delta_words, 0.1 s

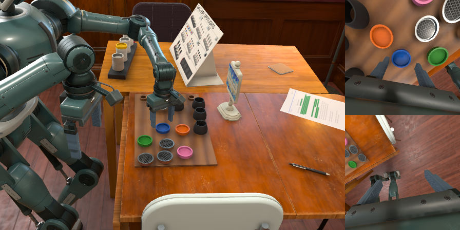R -172 519 628, 1 100 0, -20 0 -98, 110. L 0 782 1055, 0 100 -1, -82 0 -57, 67. Base. Camera 838, 3 58 81, 100 -5 0

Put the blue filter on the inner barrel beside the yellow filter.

R right 0 L right 0 tipaway 0
